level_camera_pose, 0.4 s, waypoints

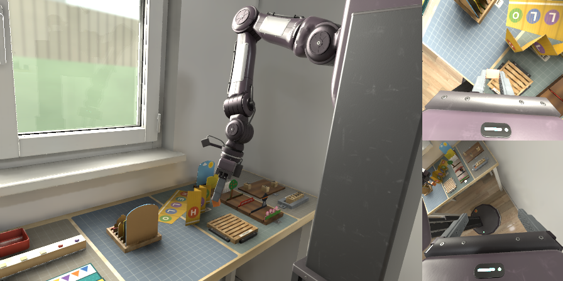R 741 16 653, -32 84 43, 93 19 32, 110. L 49 354 789, -24 96 -11, 19 16 97, 27. Base. Camera 486, 2 23 97, 100 -9 0
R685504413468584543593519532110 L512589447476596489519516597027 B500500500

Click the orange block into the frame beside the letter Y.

L532589464493600503571503570016
